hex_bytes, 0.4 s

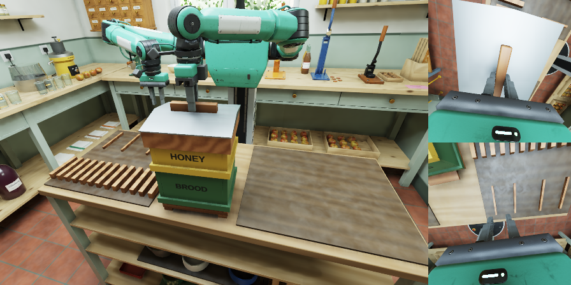R -253 325 877, 0 100 0, -98 0 21, 28. L -69 230 583, 0 100 0, 20 0 98, 20. Camera 587, -2 52 85, 100 4 0

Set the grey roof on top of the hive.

800800800800800800BDD8067F981C7FB80B7FFA3A
